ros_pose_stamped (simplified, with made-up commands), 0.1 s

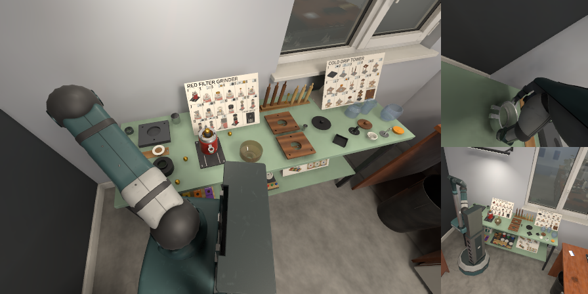R 440 -308 31, -9 -23 -97, 94 -35 0, 44, tips 15 6 124, 15 87 126, 7 44 69. Base. Head -86 54. Camera -55 100 861, 4 -58 -81, -100 -7 0
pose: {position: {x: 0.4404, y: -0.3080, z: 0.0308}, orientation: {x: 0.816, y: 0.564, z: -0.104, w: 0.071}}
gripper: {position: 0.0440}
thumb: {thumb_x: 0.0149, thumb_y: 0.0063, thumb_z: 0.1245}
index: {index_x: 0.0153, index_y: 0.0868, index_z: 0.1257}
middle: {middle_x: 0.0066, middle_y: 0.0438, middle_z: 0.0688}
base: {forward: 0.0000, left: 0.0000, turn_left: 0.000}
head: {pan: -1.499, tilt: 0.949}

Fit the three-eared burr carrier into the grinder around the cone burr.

pose: {position: {x: 0.4394, y: -0.3081, z: 0.0327}, orientation: {x: 0.816, y: 0.564, z: -0.104, w: 0.071}}
gripper: {position: 0.0294}
thumb: {thumb_x: 0.0152, thumb_y: 0.0206, thumb_z: 0.1243}
index: {index_x: 0.0160, index_y: 0.0731, index_z: 0.1255}
middle: {middle_x: 0.0066, middle_y: 0.0438, middle_z: 0.0667}
